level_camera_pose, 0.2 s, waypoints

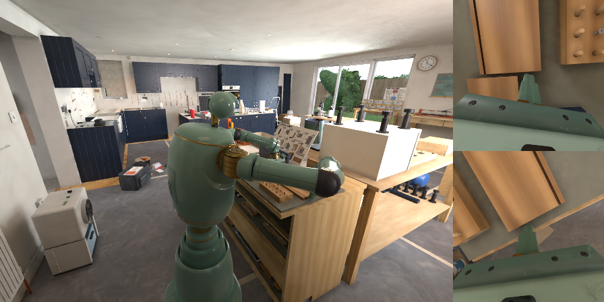R 438 544 853, -13 95 28, 98 9 15, 0. L 318 543 1079, 13 95 -29, -98 9 -15, 0. Base. Camera 1431, 0 32 95, 100 1 0
R610636463487595528598509515000 L580636520513595471402509485000 B500500500

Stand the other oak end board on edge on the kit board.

R609638464487595528598509515000 L580638519513595471402509484000
